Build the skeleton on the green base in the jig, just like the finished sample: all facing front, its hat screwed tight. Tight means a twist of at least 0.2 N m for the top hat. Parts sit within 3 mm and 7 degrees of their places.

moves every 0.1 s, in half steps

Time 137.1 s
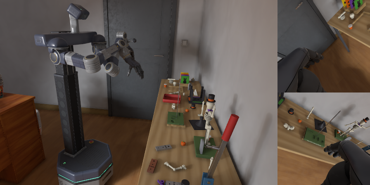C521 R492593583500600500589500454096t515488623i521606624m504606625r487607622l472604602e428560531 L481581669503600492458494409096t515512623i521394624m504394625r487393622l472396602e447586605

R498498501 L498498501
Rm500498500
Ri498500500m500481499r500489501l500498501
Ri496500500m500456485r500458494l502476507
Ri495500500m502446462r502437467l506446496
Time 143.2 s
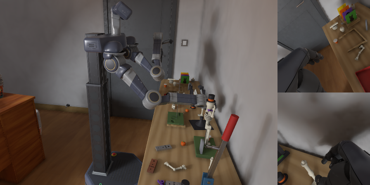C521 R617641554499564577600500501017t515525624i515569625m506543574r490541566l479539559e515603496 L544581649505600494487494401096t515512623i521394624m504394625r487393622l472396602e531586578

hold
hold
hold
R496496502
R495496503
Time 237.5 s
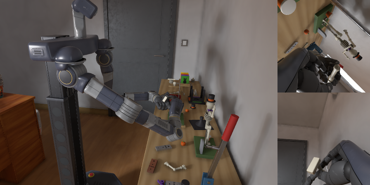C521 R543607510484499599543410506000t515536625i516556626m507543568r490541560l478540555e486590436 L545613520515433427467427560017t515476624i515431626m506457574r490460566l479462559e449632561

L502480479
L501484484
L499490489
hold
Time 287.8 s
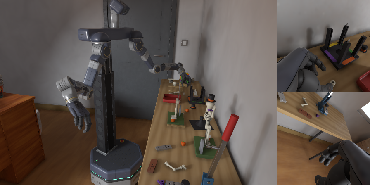C521 R429627456497599488577494437031t515524624i524569625m506570625r490540566l478539560e409611544 L611643679469572438410500544018t515476625i516430625m507456574r490460566l478461559e537604688

R498538501e500540500 L498538501e500540500
R499536503e499540498 L498534501e500540500
R498528501e497538495 L498528501e500540500
R498516501e497526495 L498518501e500528500
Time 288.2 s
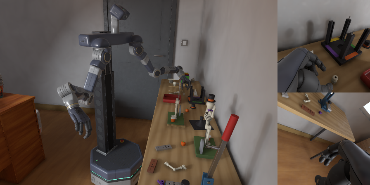C521 R429634456497599488577494437031t515524624i524569625m506570625r490540566l478539560e409619544 L611651679469572438410500544018t515476625i516430625m507456574r490460566l478461559e537613688

hold
hold
hold
hold
R498502501
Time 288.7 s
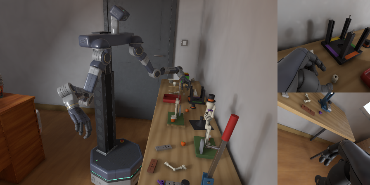C521 R429634456497599488577494437031t515524624i524569625m506570625r490540566l478539560e409620544 L610651679469572438410500544018t515476625i516430625m507456574r490460566l478461559e537615688

L498504496
L493516481
L488526470
L489524472
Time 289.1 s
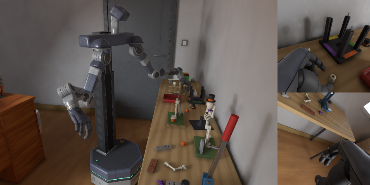C521 R429635456497599488577494437031t515524624i524569625m506570625r490540566l478539560e409620544 L609654675469572438410500544018t515476625i516430625m507456574r490460566l478461559e535617686

L493520479500502500500
L492518484
L492516488
hold
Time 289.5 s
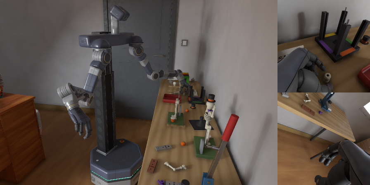C521 R429635456497599488577494437031t515524624i524569625m506570625r490540566l478539560e409620544 L608658671468572438411500545018t515476625i516430625m507456574r490460566l478461559e533619684

L497500499
hold
hold
L498502501t500494500i500504500
L497502499
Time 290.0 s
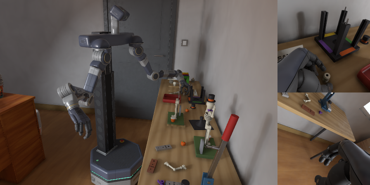C521 R429635456497599488577494437031t515524624i524569625m506570625r490540566l478539560e409620544 L608659671469572438411500545016t515475625i516431625m507456574r490460566l478461559e533619684

Lt500494500
Lt500495500i500504500
Lt500496500
Lt500495500i500504500
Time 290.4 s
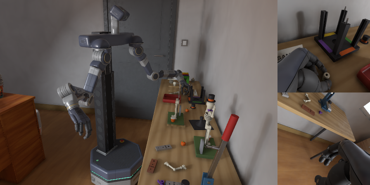C521 R429635456497599488577494437031t515524624i524569625m506570625r490540566l478539560e409620544 L608659671469572438411500545006t515468625i516436625m507456574r490460566l478461559e533619684

Lt500495500i500504500
Lt500495500i500504500
Lt500497499i500503499
L498500501t500493497i501507497m500500498r500499498l501500498
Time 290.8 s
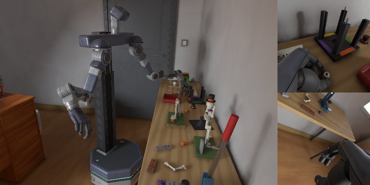C521 R429635456497599488577494437031t515524624i524569625m506570625r490540566l478539560e409620544 L608659671469572438411500545003t515465625i515438626m507456574r490460566l478461559e533619684

Lt500492497i501508497m500500497r500500497
L498498501t500491497i501508498m500500497r500500497l501500497
L498484501m500500497r500500497
L498468501m500500497r500500497l501500498
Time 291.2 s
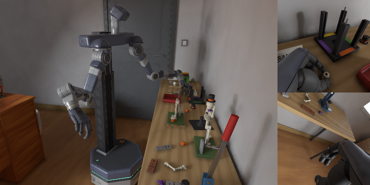C521 R429635456497599488577494437031t515524624i524569625m506570625r490540566l478539560e409620544 L608657671468572438411500545002t515465624i515438625m507456570r490460562l479461556e533619683

L498466501m500500497r500500497l500500498
L498472501
L498484501m500500497r500499497l500500498
hold
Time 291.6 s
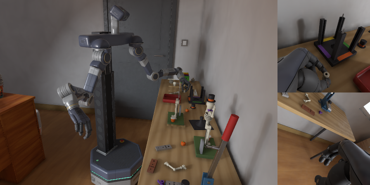C521 R429635456497599488577494437031t515524624i524569625m506570625r490540566l478539560e409620544 L607652671469572438411500545002t515465624i515438625m507456567r490460559l479461554e533619683

Lt501492498m500500497r500499498l500499498
hold
Lm500499498r500499498l500499499
hold
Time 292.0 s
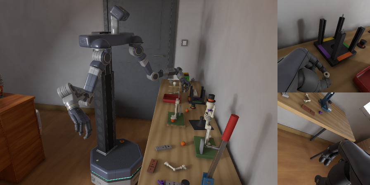C521 R429635456497599488577494437031t515524624i524569625m506570625r490540566l478539560e409620544 L607652671469572438411500545003t515465624i515438625m507455564r490458557l478459552e533619683

hold
L502498504m500500499r499498499l500499499
hold
hold
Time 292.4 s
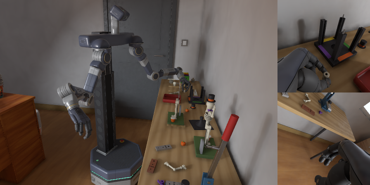C521 R429635456497599488577494437031t515524624i524569625m506570625r490540566l478539560e409620544 L608652671469572438411500545003t515465624i515438625m507455563r490457556l478458551e533619684

hold
L481484478
L462468456
L452454438
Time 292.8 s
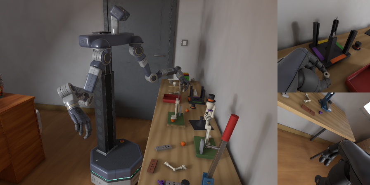C521 R429635456497599488577494437031t515524624i524569625m506570625r490540566l478539560e409620544 L603647664469572438411500545003t515465624i515438625m507455563r490457556l478458551e529623680

L447448428
L449446422500498500500
L454446420498496501500
L462446416498496501500
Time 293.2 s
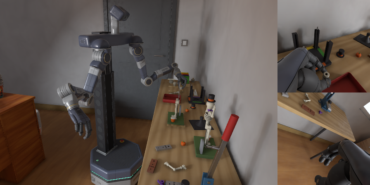C521 R429635456497599488577494437031t515524624i524569625m506570625r490540566l478539560e409620544 L592635647470572438410500543003t515465624i515438625m507455563r490457556l478458551e518629672

L467448414497496499500
L471448412497494499500
L474448411498494501500
L475450412498494501500
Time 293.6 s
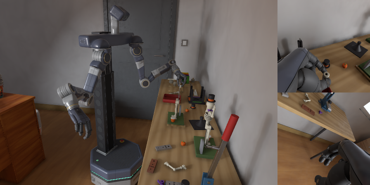C521 R429635456497599488577494437031t515524624i524569625m506570625r490540566l478539560e409620544 L586624626473572436408500539003t515465624i515438625m507455563r490457556l478458551e513631667

L475450412498492501500
L474448411499492498500
L474448411499492498500
L475448412498492501500
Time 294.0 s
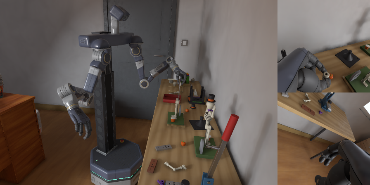C521 R429635456497599488577494437031t515524624i524569625m506570625r490540566l478539560e409620544 L581613606477572435406501533003t515465624i515438625m507455563r490457556l478458551e513631664

L475448412498494501500
L475450412499494498500e538488482
L474450411499492498500
L474448411498492501500
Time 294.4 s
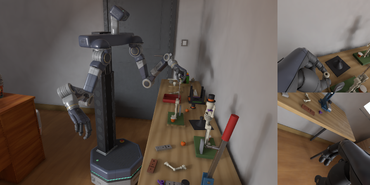C521 R429635456497599488577494437031t515524624i524569625m506570625r490540566l478539560e409621544 L575601585481572433404501528003t515465624i515438625m507455563r490457556l478458551e521628659

L475448412498492501500
L475450412498492501500
L473450413498494501500
L474448415499494498500
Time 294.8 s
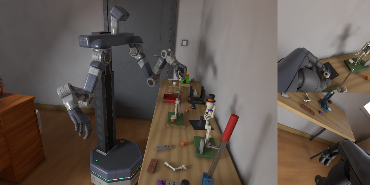C521 R429635456497599488577494437031t515524624i524569625m506570625r490540566l478539560e409621544 L570590565484572432403501523003t515465624i515438625m507455563r490457556l478458551e532621648

L477450416499492498500
L478458429
L483468444498496501500
L489490467
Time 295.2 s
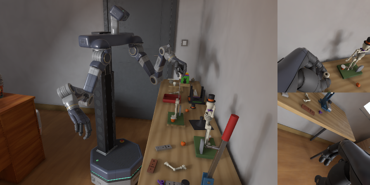C521 R429635456497599488577494437031t515524624i524569625m506570625r490540566l478539560e409621544 L566582550487571431402501519003t515465624i515438625m507455563r490457556l478458551e537612635

L493512485499498498500
L497514497
hold
hold
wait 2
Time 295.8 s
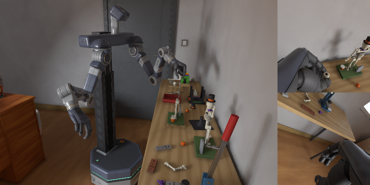C521 R429635456497599488577494437031t515524624i524569625m506570625r490540566l478539560e409621544 L565584549488571431402502519003t515465624i515438625m507455563r490457556l478458551e535613634

L502500504
L503498505
hold
hold
hold
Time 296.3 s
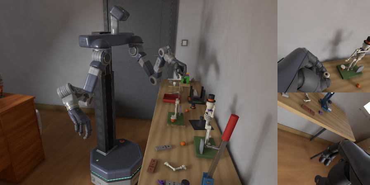C521 R429635456497599488577494437031t515524624i524569625m506570625r490540566l478539560e409621544 L566584549488571431402502519003t515465624i515438625m507455563r490457556l478458551e536613634

L499502503
L497504503
L497508503501500502500
L499510503
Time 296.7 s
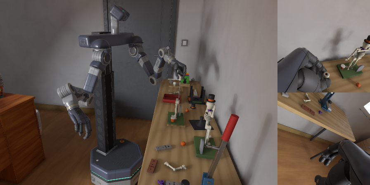C521 R429635456497599488577494437031t515524624i524569625m506570625r490540566l478539560e409621544 L565586549488572431402501519003t515465624i515438625m507455563r490457556l478458551e535613635

L499510503
L499508503
L499506503
hold
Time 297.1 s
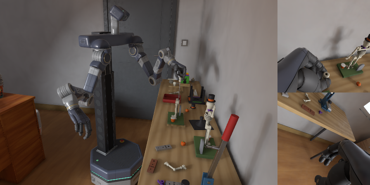C521 R429635456497599488577494437031t515524624i524569625m506570625r490540566l478539560e409621544 L565588549488572431402501519003t515465624i515438625m507455563r490457556l478458551e534614636

hold
hold
L500526504
L500556504e477530532
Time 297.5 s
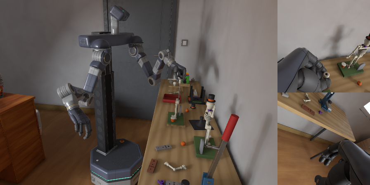C521 R429635456497599488577494437031t515524624i524569625m506570625r490540566l478539560e409621544 L565592549488572432402501519003t515465624i515438625m507455563r490457556l478458551e533616637

L500570504
L500572504
L501574502
L501570502
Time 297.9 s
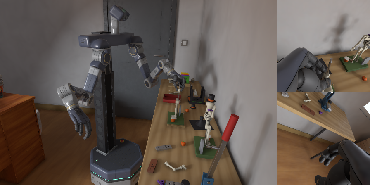C521 R429635456497599488577494437031t515524624i524569625m506570625r490540566l478539560e409621544 L566608549488572431402501519003t515465624i515438625m507455563r490457556l478458551e526623645

L499560503
L500548504499498498500
L500532504
L499520503
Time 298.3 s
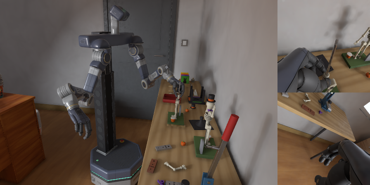C521 R429635456497599488577494437031t515524624i524569625m506570625r490540566l478539560e409621544 L566618549489572431402502518003t515465624i515438625m507455563r490457556l478458551e520627649

L501516502
L499514503
L500508504
hold
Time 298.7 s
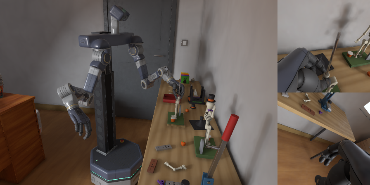C521 R429635456497599488577494437031t515524624i524569625m506570625r490540566l478539560e409621544 L566620549489572431402502518003t516465624i515439625m507455563r490457556l478458551e518628650

hold
R486482513 Lt500494498i501507498
R469466523 Lt500498499i500502499
R457454531 Lt500501500i500499500
R452448535 Lt500502500i500498500
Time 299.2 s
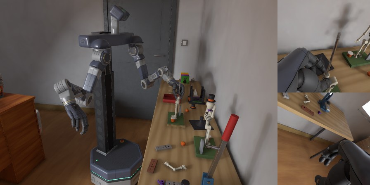C521 R423629460497599487577494437031t515524624i524569625m506570625r490540566l478539560e407620544 L566620549489572431402502518004t516466624i515438625m507455563r490457556l478458551e518628650

R451448533 Lt500503500i500497500
R459454530 L500496504t500504500i500496500
R467464524 L501484517t500513500i500488500m500501505r500502504l501502504
R476472520 L505470531t500520500i500481500m500501506l500501503
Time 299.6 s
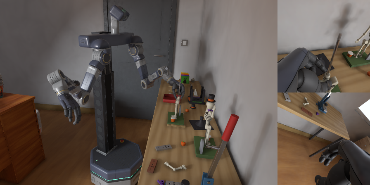C521 R414619466497599487577494437031t515524624i524569625m506570625r490540566l478539560e402618544 L566619550489572431402502518014t516472625i515431625m507456564r490457557l478459552e518628650

R486484513 L508470542498502501500t500525500i500476500m499500506r500502506l501502505
L511478548498506501500t500526500i500475500m499500506l500500503
L518500558498510501500t500522499i500484500m500500505r500500504l500500503
L524522566498512501500i500491499r500500502l500500502
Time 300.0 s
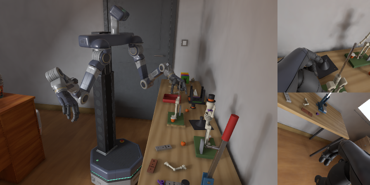C521 R412617467497599488577494437031t515524624i524569625m506570625r490540566l478539560e402617544 L569615560486571431402502522061t515504625i515400626m506456572r490459563l478460557e517629654

L526530565496514502500i500497499m500500502r500500502
L526532561496514502500r500500502l501500501
L521528550498512501500l501500501
L515520537498508501500r500501501
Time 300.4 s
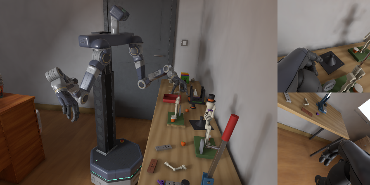C521 R412617467497599488577494437031t515524624i524569625m506570625r490540566l478539560e402617544 L574622573478569431405501532066t515510624i515400625m506456574r490459565l479460559e511631661

L507510519
L502502508500502500500
hold
hold
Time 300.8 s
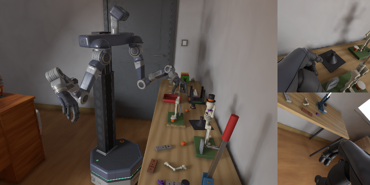C521 R412617467497599488577494437031t515524624i524569625m506570625r490540566l478539560e402617544 L575623575476569432406501534066t515510624i515400625m506456574r490460566l479461559e511631662

hold
hold
hold
R500496504
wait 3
B499502501
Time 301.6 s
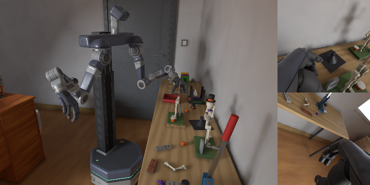C521 R412617468497599488577494437031t515524624i524569625m506570625r490540566l478539560e402617544 L575623575476569432406501534066t515510624i515400625m506456574r490460566l479461559e511631661

B498508505
B495517510
B492526514
B489534519
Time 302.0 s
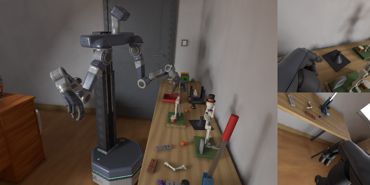C521 R419618473498599488579494439031t515524624i524569625m506570625r490540566l478539560e406617550 L578624585478569431405501531066t515510624i515400625m506456574r490460566l479461559e512631670

B487541523
B485547527
B483553530
B481557533
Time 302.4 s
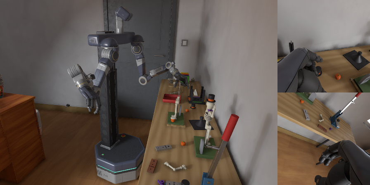C521 R438617492499599488584494446031t515524624i524569625m506570625r490540566l478539560e419617567 L587623617484569429403501523066t515510624i515400625m506456574r490460566l479461559e514631696

B480560535
B479563537
B478564537
B478564537
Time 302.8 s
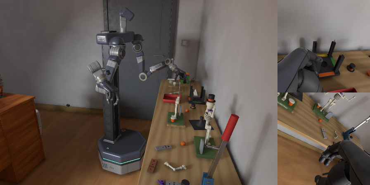C521 R461617521500599487589494456031t515524624i524569625m506570625r490540566l478539560e433617593 L595623662492569428401501512066t515510624i515400625m506456574r490460566l479461559e514631731

B479563536
B480560535
B481556533
B483552530
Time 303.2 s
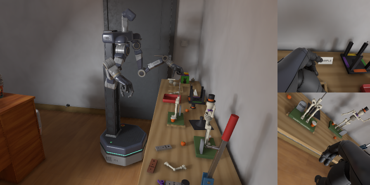C521 R480617551501599487594494466031t515524624i524569625m506570625r490540566l478539560e445617619 L598623705500569427400501501066t515510624i515400625m506456574r490460566l479461559e510631766

B485547526
B487540523
B490533519
B492525514
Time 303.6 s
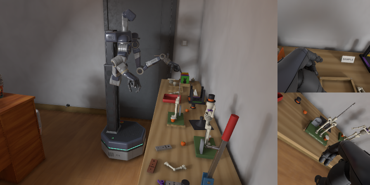C521 R491616572502599487596494472031t515524624i524569625m506570625r490540566l478539560e451617638 L598623735505569427400501494066t515510624i515400625m506456574r490460566l479461559e505631789

B495516509
B498507505
hold
hold
